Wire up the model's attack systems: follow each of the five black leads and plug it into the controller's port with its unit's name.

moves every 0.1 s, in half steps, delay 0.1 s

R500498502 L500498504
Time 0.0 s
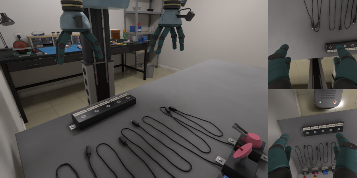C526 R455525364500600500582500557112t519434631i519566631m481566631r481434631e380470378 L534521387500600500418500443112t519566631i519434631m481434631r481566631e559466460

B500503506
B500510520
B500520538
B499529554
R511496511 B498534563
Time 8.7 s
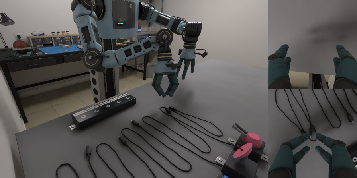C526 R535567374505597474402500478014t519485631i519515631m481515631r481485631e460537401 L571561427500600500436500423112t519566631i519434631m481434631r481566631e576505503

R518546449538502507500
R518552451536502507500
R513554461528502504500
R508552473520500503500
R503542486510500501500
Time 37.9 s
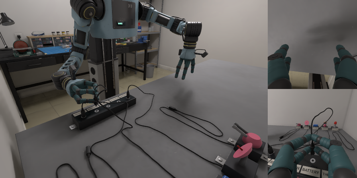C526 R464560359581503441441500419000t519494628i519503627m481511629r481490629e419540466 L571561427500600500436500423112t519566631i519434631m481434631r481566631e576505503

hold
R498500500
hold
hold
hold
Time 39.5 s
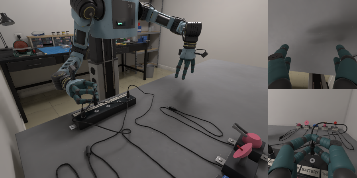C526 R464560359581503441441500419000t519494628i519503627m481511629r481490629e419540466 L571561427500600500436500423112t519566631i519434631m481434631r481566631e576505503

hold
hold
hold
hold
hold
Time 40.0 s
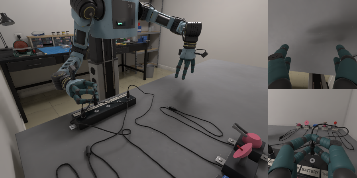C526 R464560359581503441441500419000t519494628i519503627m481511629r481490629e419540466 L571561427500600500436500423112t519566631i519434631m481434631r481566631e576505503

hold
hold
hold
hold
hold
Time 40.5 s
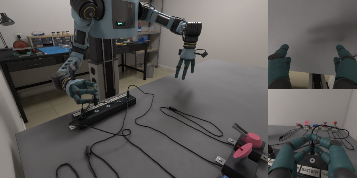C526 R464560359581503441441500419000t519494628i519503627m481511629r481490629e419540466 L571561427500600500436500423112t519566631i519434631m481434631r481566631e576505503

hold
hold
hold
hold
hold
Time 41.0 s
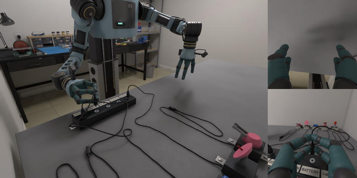C526 R464560359581503441441500419000t519494628i519503627m481511629r481490629e419540466 L571561427500600500436500423112t519566631i519434631m481434631r481566631e576505503

hold
hold
hold
hold
hold
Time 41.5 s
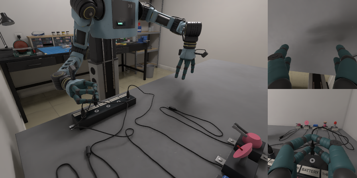C526 R464560359581503441441500419000t519494628i519503627m481511629r481490629e419540466 L571561427500600500436500423112t519566631i519434631m481434631r481566631e576505503

hold
R498500504
R498510504
R498520504500500498500
R500524502
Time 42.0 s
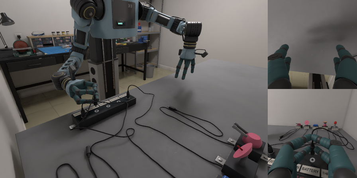C526 R464561359581503441441500419000t519494628i519503627m481511629r481490629e419540466 L571561427500600500436500423112t519566631i519434631m481434631r481566631e576505503

R500522502
R500518502
R498516502
R498514502
R498514502
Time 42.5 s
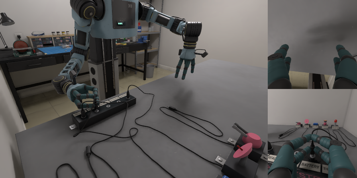C526 R464566359581502441441501419000t519494628i519503627m481511629r481490629e421542465 L571561427500600500436500423112t519566631i519434631m481434631r481566631e576505503

R500514502
R500516502
R500516502
R500516500
hold
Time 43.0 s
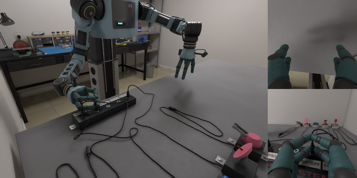C526 R464568360581502441441500419000t519494628i519503627m481511629r481490629e421542464 L571561427500600500436500423112t519566631i519434631m481434631r481566631e576505503

R498510502
hold
hold
hold
R498502502
R498496502
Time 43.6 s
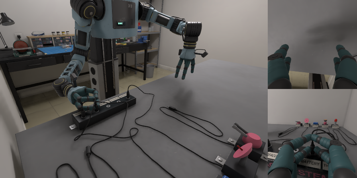C526 R464568359581501441441500419000t519494628i519503627m481511629r481490629e421542464 L571561427500600500436500423112t519566631i519434631m481434631r481566631e576505503

R498494502
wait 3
Ri500466469m500458464r500542464
Rt500518489i500474480m500466476r500534476
Rt500502499i500496497m500487494r500512494
Rt500489503i500514504m500506501r500494501
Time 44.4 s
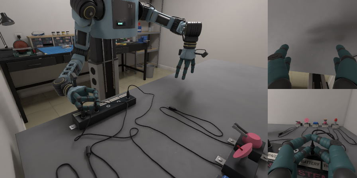C526 R464568359581502441441501419000t519493628i519503627m481511629r481490629e421542464 L571561427500600500436500423112t519566631i519434631m481434631r481566631e576505503

Rt500487504i500517505m500509502r500491502
Rt500488503i500516504m500510502r500491502
Rt500495501i500509502m500507501
Ri500503500m500502500r500497500
Rr500500499
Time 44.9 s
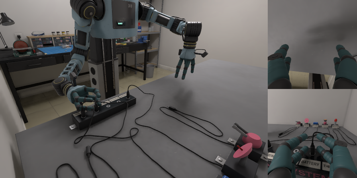C526 R464567360581502441441501419023t519481631i519520631m481520631r481480631e421542464 L571561427500600500436500423112t519566631i519434631m481434631r481566631e576505503

Rm500499500r500501500
Rr500501500
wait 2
R498500502
R496498504
R489490509
R481476515502500502500
R473446516505502510500
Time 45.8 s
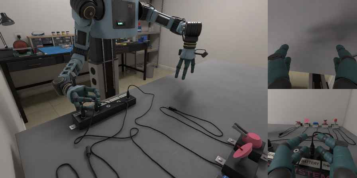C526 R463567360581502441441501419022t519481631i519519631m481520631r481481631e421542465 L571561427500600500436500423112t519566631i519434631m481434631r481566631e576505503

R469418510510504521500
R482408479514512531500
R496420442515520537500t500504500i500496500m500496500r500504500
R511456407517526539500t500508497i500488496m500488496r500512496
R516490389519528538500t500503500i500496500m500496500r500504500e440506389
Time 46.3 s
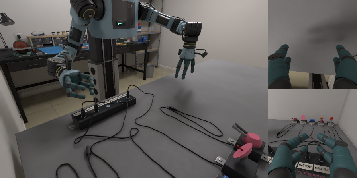C526 R459553354573526436435496424016t519484631i519516630m481516631r481484631e405534464 L571561427500600500436500423112t519566631i519434631m481434631r481566631e576505503

R516514395529526536500t500509497i500486495m500485495r500515495e483530382
R510520413540526535500t500497501i500503501m500503501r500498501
R505518432548528534500t500507498i500489496m500489496r500511496
R502512446550532534500t500496502i500506503m500507503r500493503 L500498504
R503506456550536532500
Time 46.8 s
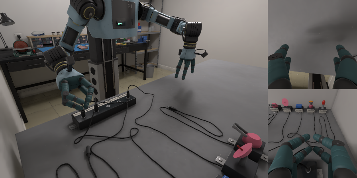C526 R462557336552558437424498435001t519490629i519507628m481508628r481493628e405540441 L571561427500600500436500423112t519566631i519434631m481434631r481566631e576505503

R507502460550538532500i500508503
R509502463550538530500
R511504465550536530500
R510512467548530526500
R510520471544524523500r500499500
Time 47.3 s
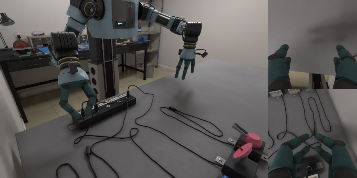C526 R463559329523585453411500455013t519485631i519515631m481515631r481486631e413541415 L571561427500600500436500423112t519566631i519434631m481434631r481566631e576505503

R508524477535518517500
R505524484525510512500
R503516492
hold
R500502502
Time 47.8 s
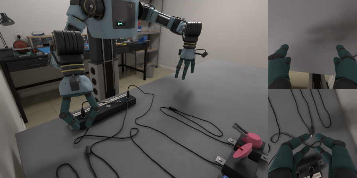C526 R464564325513594468407500462014t519485631i519515631m481515631r481485631e419538404 L571561427500600500436500423112t519566631i519434631m481434631r481566631e576505503

R500498504500500500500
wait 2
R504504494506500502500
R509512485512502505500
R516524469523504508500
R521534455531506512500
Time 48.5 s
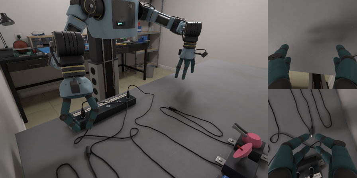C526 R465565324512595471407500463014t519485631i519515631m481515631r481485631e420537402 L571560427500600500436500423112t519566631i519434631m481434631r481566631e576505503

R524546446539506515500
R524556444539506515500
R519558455531506512500
R512556471521504510500
R507546488512502505500
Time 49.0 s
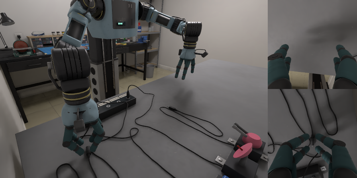C526 R469575314502600495406501467014t519485631i519515631m481515631r481485631e435528386 L571561426500600500436500423112t519566631i519434631m481434631r481566631e576505503

R502534498
R502524502
R500518502
hold
Rt500503500i500497500m500497500r500503500
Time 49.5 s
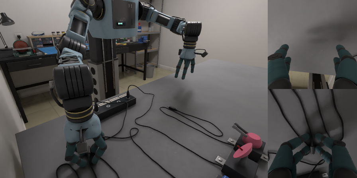C526 R470581313500600500405500468013t519485631i519515631m481515631r481485631e441524383 L571560427500600500436500423112t519566631i519434631m481434631r481566631e576505503

Rt500509496i500486494m500485494r500515494
Rt500519491i500472485m500471485r500528485
R500512502t500524486i500465477m500463476r500536476
Rt500516492i500476485m500469482r500530482
Rt500513494i500480489m500473486r500526486
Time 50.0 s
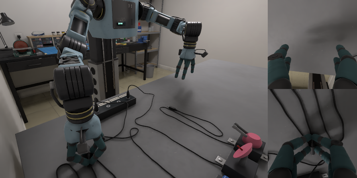C526 R470582312500600501405500467000t519492628i519506628m481511629r481489629e441524383 L571561427500600500436500423112t519566631i519434631m481434631r481566631e576505503

hold
Ri500481489m500474486
Rt500512494i500482489r500525487
Ri500483490m500475487r500524487
Rt500511494m500476488r500523488
Rt500511495i500484491
Rm500477489r500522489
R500504504t500519489i500473481m500466478r500533478
R500496502t500527481i500464468m500457464r500542464
R500482504496498498500i500463467m500456463r500543463
R500466504488496495500m500456462
R501446512477492488500
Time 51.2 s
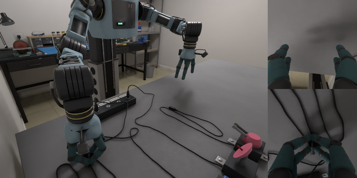C526 R470582312500600501406500467000t519494628i519504627m481511629r481490629e441525383 L571561426500600500436500423112t519566631i519434631m481434631r481566631e576505503

R502430524465484479500r500543462e420540548
R505426538456476471500
R506430549452470464500
R510438557453468460500
R512448561455466459500
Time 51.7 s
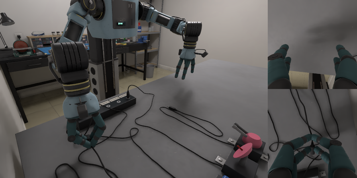C526 R471568317518595475411505454000t519494628i519503627m481511629r481490629e423535398 L571560427500600500436500423112t519566631i519434631m481434631r481566631e576505503

R511452565457466459500
R511456569455464459500
R512456575453464460500
R512454579451464462500
R512452585451466464500
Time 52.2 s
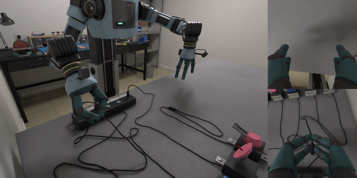C526 R475558330551574456428509431000t519494628i519503627m481511629r481490629e413542421 L571561427500600500436500423112t519566631i519434631m481434631r481566631e576505503

R513450591451466464500
R512450603453466460500
R512450615455468457500
R509456627461468453500
R508464633468470449500
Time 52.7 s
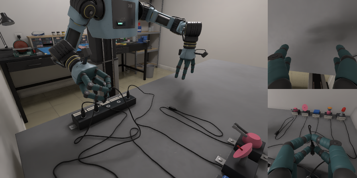C526 R478549347575545452446501416000t519494628i519503627m481511629r481490629e409542443 L571561427500600500436500423112t519566631i519434631m481434631r481566631e576505503

R506488633474472450500
R505520627479476452500
R506554603485482459500e542482583
R511578569490488471500e535494541
R515582537495492482500e523506508
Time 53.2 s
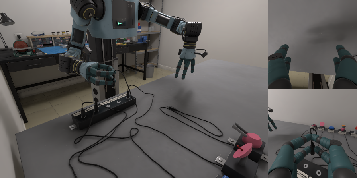C526 R480548373592510462462499408000t519494628i519503627m481511629r481490629e414537469 L571561427500600500436500423112t519566631i519434631m481434631r481566631e576505503

R519568513
R516544503
hold
hold
hold
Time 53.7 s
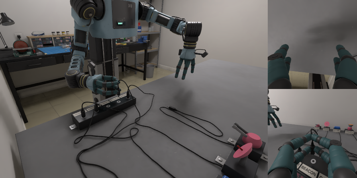C526 R484560377594502465465500406000t519494628i519503627m481511629r481490629e418538469 L571561427500600500436500423112t519566631i519434631m481434631r481566631e576505503

hold
hold
hold
R496510500
R494522498502500500500
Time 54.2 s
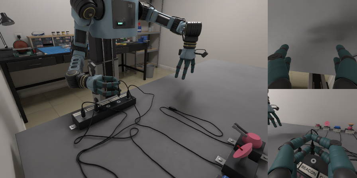C526 R484560377594502465465500406000t519494628i519503627m481511629r481490629e418538469 L571561427500600500436500423112t519566631i519434631m481434631r481566631e576505503

R494526498
R496524498
R498518500
R498516502
R498514502
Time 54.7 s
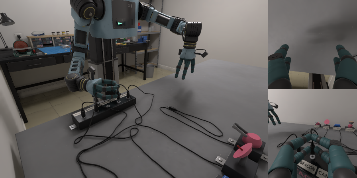C526 R483565377594503465465501406000t519494628i519503627m481511629r481490629e419540467 L571561427500600500436500423112t519566631i519434631m481434631r481566631e576505503

R498516502
R500516500
R500516500
R500518500
R498520500
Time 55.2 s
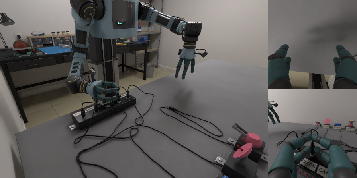C526 R483567377594502465465501406000t519494628i519503627m481511629r481490629e419540467 L571560427500600500436500423112t519566631i519434631m481434631r481566631e576505503

hold
hold
hold
hold
R498502500
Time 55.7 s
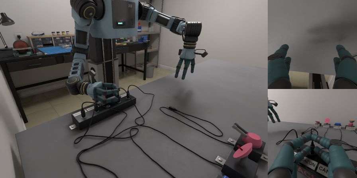C526 R483568377594502465465501406000t519494628i519503627m481511629r481490629e420540466 L571561427500600500436500423112t519566631i519434631m481434631r481566631e576505503

R498496500
hold
R498496500
hold
R498496502
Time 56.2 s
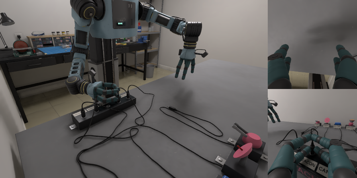C526 R483568377594503465465501406000t519494628i519503627m481510629r481490629e419540467 L571561427500600500436500423112t519566631i519434631m481434631r481566631e576505503

hold
hold
R498498502
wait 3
Rt500525483i500467470m500458465r500542465
Rt500514492i500479486m500471482r500529482
Rt500497500i500502500m500495497r500505497
Rt500488503i500515504m500508502r500492502
Rt500487503i500518504m500509501r500491501
R498498502i500518504m500509502r500491502
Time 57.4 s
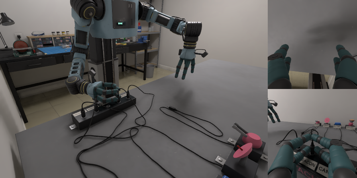C526 R483568377594503465465501406000t519490628i519506628m481512630r481488630e419540467 L571561427500600500436500423112t519566631i519434631m481434631r481566631e576505503

Rt500496501i500508502m500505501r500495501
Ri500502500m500501500r500499500
Ri500498500
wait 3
R498498502
hold
R494496504
R485488507
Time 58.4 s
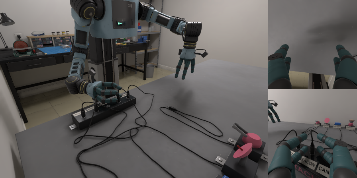C526 R483567377594503465465501406022t519480631i519519631m481519631r481481631e419540467 L571561427500600500436500423112t519566631i519434631m481434631r481566631e576505503

R475468510504500506500
R469432512507498515500
R481408507514494527500
R516404497523484536500
R553424486533478543500t500502499i500497499m500498499r500502499
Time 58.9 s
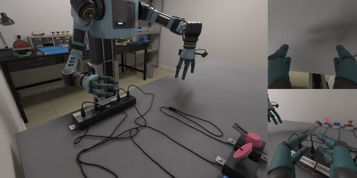C526 R479557378593514467467503406022t519480631i519519631m481519631r481481631e408534468 L571561427500600500436500423112t519566631i519434631m481434631r481566631e576505503

R580462478537478547500t500511496i500482493m500483494r500517494
R592494475538482551500t500502499i500496498m500497499r500503499
R592514479534488557500t500513495i500480491m500480492r500520492e490516315
R589522485530496560500t500498501i500501501m500501501r500499501e524518315
R591526493525504564500t500509497i500486494m500486494r500514494e555516322
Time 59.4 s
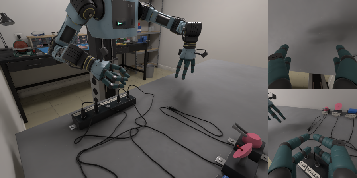C526 R493552375587547487477517404006t519487629i519509628m481510628r481490628e397535441 L571561426500600500436500423112t519566631i519434631m481434631r481566631e576505503

R596526499521514566500t500494503i500508504m500506503r500494503e585516332
R608526510515526563500t500496503i500510505m500508504r500492504e621518355
R617524523508536559500e653526389
R624524535500546550500
R623524541495550544500
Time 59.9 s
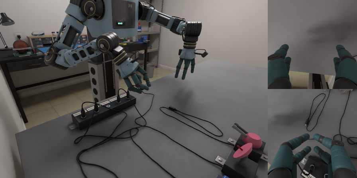C526 R516560375554583489457516411011t519485631i519513631m481513631r481487631e422540406 L571561426500600500436500423112t519566631i519434631m481434631r481566631e576505503

R615530541493548538500
R596534533496540532500i500501500
R565534521500526524500
R535528511503514516500
R514518505
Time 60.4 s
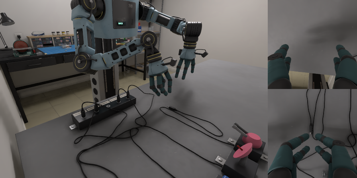C526 R535567381529593475432501426014t519485631i519515631m481515631r481485631e448543406 L571561427500600500436500423112t519566631i519434631m481434631r481566631e576505503

hold
hold
hold
R506502494506498504500
R515504485509498509500
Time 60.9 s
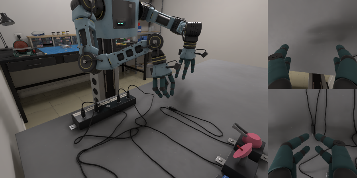C526 R537569381525594476431500428014t519485631i519515631m481515631r481485631e452542406 L571561427500600500436500423112t519566631i519434631m481434631r481566631e576505503

R528510472517500517500
R539518463524500524500
R547526457528498530500
R549534458530498530500
R541542465524498524500
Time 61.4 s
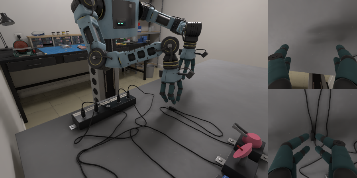C526 R543573375510599490431500427014t519485631i519515631m481515631r481485631e464537403 L571561427500600500436500423112t519566631i519434631m481434631r481566631e576505503

R528546476519500517500
R513540487
R504532494
R500524500
R498518500
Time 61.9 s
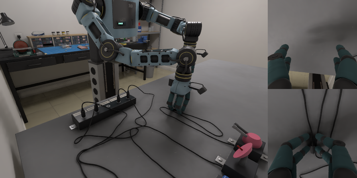C526 R548581371500600501431501427013t519485631i519515631m481515631r481485631e477528401 L571561427500600500436500423112t519566631i519434631m481434631r481566631e576505503

R498514502
Rt500503500i500497500m500497500r500503500
Rt500509497i500487495m500487495r500514495
Rt500518491i500474487m500473486r500527486
Rt500523487i500465479m500465478r500534478
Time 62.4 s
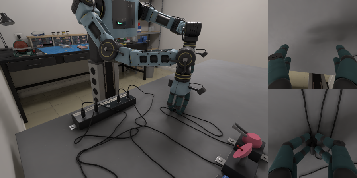C526 R548582371500600500431500427005t519490630i519512630m481513630r481488630e478528401 L571561427500600500436500423112t519566631i519434631m481434631r481566631e576505503

Rt500514493i500478487m500471484r500528484
Rt500507497i500488494m500480491r500519491
Ri500487493m500479490r500520490
Rm500479491r500520491
Ri500488494m500480491r500519491
hold
Rt500507497m500481491
R500506502t500515492i500477485m500469482r500530482
R500498502500500500500t500524483i500465470m500457466r500542466
R500484502498498496500t500526481i500463467m500455462r500544462
R496468500493498489500
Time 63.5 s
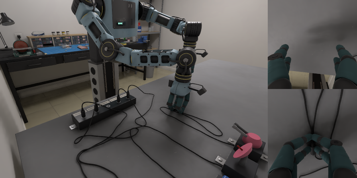C526 R548582371500600501431500427000t519494628i519505627m481511630r481490630e478528401 L571561427500600500436500423112t519566631i519434631m481434631r481566631e576505503

R482448495488494479500e443530488
R463432487481490464500
R441426478477484454500
R422432470476478446500
R406444465478472444500
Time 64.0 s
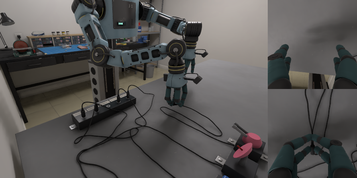C526 R544572368516598492435504424000t519495627i519504627m481511630r481490630e465534400 L571561427500600500436500423112t519566631i519434631m481434631r481566631e576505503

R395454460478470444500
R385460461478468446500
R380460465476468446500
R378458473472470446500
R377456481468474445500
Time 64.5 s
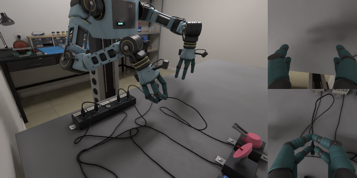C526 R522561360558580485458513410000t519495627i519504627m481511630r481490630e422540405 L571561427500600500436500423112t519566631i519434631m481434631r481566631e576505503

R376452491464480445500
R376450501462488445500
R375448513464500445500
R376448523466514445500
R379454531470526448500
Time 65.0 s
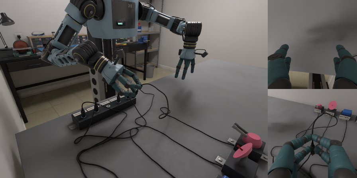C526 R501552359583551479472505404000t519495627i519504627m481511630r481490630e401536424 L571561427500600500436500423112t519566631i519434631m481434631r481566631e576505503

R385462540472536450500
R392486544475542454500
R402518545477544456500
R425552537481540464500e604498642
R454580525486528475500e577504576
